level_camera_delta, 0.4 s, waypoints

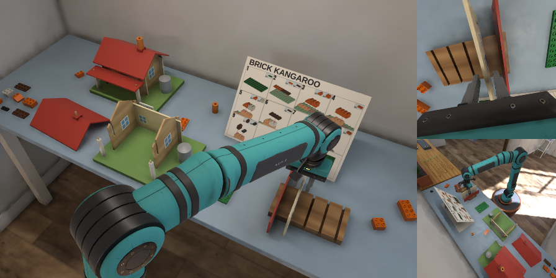R 274 865 608, 0 100 0, -90 0 44, 28. Base. Camera 977, 0 74 68, 100 0 0

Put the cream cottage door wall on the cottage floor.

R500513499500500500500 B500500500
